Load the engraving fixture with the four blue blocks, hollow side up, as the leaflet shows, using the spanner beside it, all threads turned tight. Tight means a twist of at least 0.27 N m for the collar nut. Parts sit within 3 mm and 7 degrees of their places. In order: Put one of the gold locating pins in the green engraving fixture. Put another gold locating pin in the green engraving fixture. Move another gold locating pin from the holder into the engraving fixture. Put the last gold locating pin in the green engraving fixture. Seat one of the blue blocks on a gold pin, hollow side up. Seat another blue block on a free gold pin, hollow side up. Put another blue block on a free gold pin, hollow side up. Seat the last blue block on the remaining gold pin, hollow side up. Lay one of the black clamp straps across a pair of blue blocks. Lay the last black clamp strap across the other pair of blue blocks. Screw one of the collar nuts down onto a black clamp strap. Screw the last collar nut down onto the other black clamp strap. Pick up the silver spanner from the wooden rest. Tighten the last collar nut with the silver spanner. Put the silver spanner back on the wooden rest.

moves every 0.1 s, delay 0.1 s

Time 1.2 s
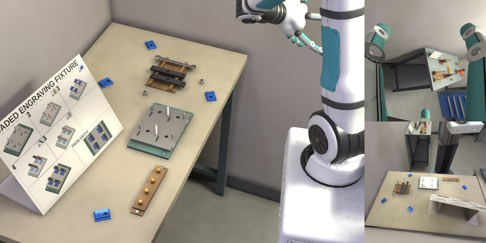C545 R603728582585541532536497407158t500410647i585472647m553573647r447573647l415472647e581635491

hold
R500499499i502499499l498499499
Ri510497495l490497495
Ri519494489l481494489
R501500500i518494489l482494489
Ri516495489l484495489
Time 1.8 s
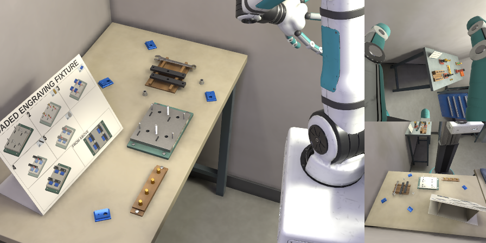C545 R603728581585541532536497407158t500410647i598468640m553573647r447573647l402468640e581635491

Ri512496491l488496491
hold
hold
hold
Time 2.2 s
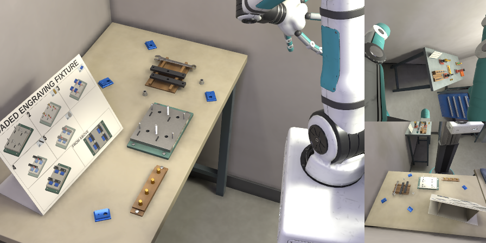C545 R603728582585541532536497407158t500410647i613463629m553573647r447573647l387463629e581635491

R498502499500500501500t500504500m498497500r502497500
R495505499500500502500t500507500m496494500r504494500
R490510499500500504500t500510500m494492500r506492500
R484516499500501507500t500510500m494492500r506492500
R478523498500501509500t500509500m494492500r506492500
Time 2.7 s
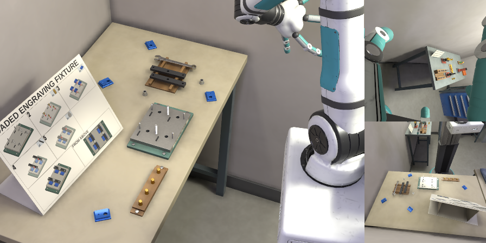C545 R601731581584544532536498407149t500417647i613463629m549567647r451567647l387463629e580636492

R473527497500501511500t500507500m494491500r506491500
R467532496499502513500t500505500m494491500r506491500
R462536494499503515500t500505500m494491500r506491500
R457538491499503516500t500506500m493491500r507491500
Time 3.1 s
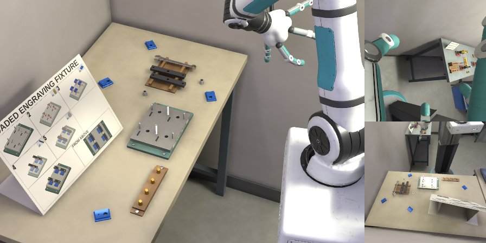C545 R589743580577557530534504406126t500427647i613463629m541556647r459556647l387463629e576638496

R454539489499504516500t500507500m493491500r507491500
R453538487499505517500t500508500m493491500r507491500
R453537486499506517500t500508500m493491500r507491500
R453536484499506516500t500508500m493491500r507491500
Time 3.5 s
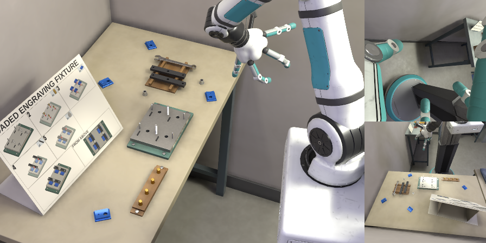C545 R569760576563573525526510404103t500435647i613463629m533546647r467546647l387463629e569642501

R452535482499507516500t500508500m493491500r507491500
R452533481499508516500t500508500m493490500r507490500
R452532480498508515500t500510500m493490500r507490500
R452531479498508515500t500511500m493490500r507490500
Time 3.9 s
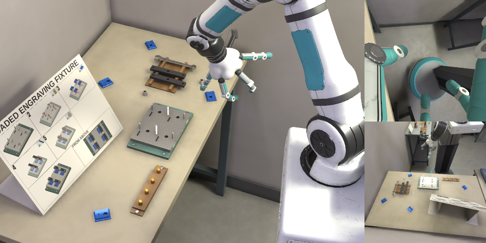C545 R547776569547586518513513402079t500445647i613463629m525536647r474535647l387463629e561647504

R453530478498509515500t500511500m493490500r507490500
R453528477498510514500t500511499m493490499r507490499
R454527476498510514500t500511499m496495499r504495499
R455526475498511513500t500511500m497495500r503495500
